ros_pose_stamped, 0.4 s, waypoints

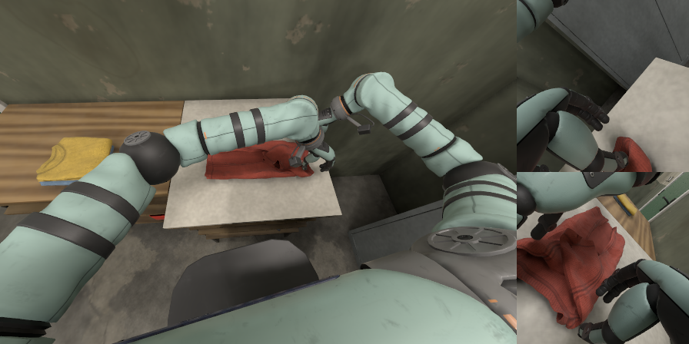R 460 -276 51, 1 4 -100, 26 97 4, 38, tips 13 15 104, 17 65 105, 3 66 105. L 354 -257 50, 1 4 -100, 25 97 4, 39, tips 13 -14 104, 17 -66 105, 4 -66 105. Base. Head -14 52. Camera 153 -21 486, 45 -15 -88, -24 -97 4
right_pose: {position: {x: 0.4598, y: -0.2762, z: 0.0508}, orientation: {x: 0.129, y: 0.991, z: 0.022, w: 0.003}}
right_gripper: {position: 0.0378}
right_thumb: {thumb_x: 0.0126, thumb_y: 0.0149, thumb_z: 0.1045}
right_index: {index_x: 0.0175, index_y: 0.0649, index_z: 0.1051}
right_middle: {middle_x: 0.0033, middle_y: 0.0658, middle_z: 0.1052}
left_pose: {position: {x: 0.3544, y: -0.2569, z: 0.0500}, orientation: {x: 0.125, y: 0.992, z: 0.021, w: 0.000}}
left_gripper: {position: 0.0395}
left_thumb: {thumb_x: 0.0130, thumb_y: -0.0139, thumb_z: 0.1041}
left_index: {index_x: 0.0174, index_y: -0.0661, index_z: 0.1048}
left_middle: {middle_x: 0.0036, middle_y: -0.0659, middle_z: 0.1051}
base: {forward: 0.0000, left: 0.0000, turn_left: 0.000}
head: {pan: -0.243, tilt: 0.908}

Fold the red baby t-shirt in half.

right_pose: {position: {x: 0.4565, y: -0.2765, z: 0.0175}, orientation: {x: 0.129, y: 0.991, z: 0.027, w: 0.002}}
right_gripper: {position: 0.0365}
right_thumb: {thumb_x: 0.0129, thumb_y: 0.0147, thumb_z: 0.1042}
right_index: {index_x: 0.0175, index_y: 0.0641, index_z: 0.1051}
right_middle: {middle_x: 0.0033, middle_y: 0.0639, middle_z: 0.1049}
left_pose: {position: {x: 0.3540, y: -0.2597, z: 0.0167}, orientation: {x: 0.129, y: 0.991, z: 0.026, w: 0.000}}
left_gripper: {position: 0.0375}
left_thumb: {thumb_x: 0.0130, thumb_y: -0.0142, thumb_z: 0.1042}
left_index: {index_x: 0.0174, index_y: -0.0645, index_z: 0.1059}
left_middle: {middle_x: 0.0036, middle_y: -0.0643, middle_z: 0.1051}
base: {forward: 0.0000, left: -0.0003, turn_left: 0.000}
head: {pan: -0.243, tilt: 0.907}
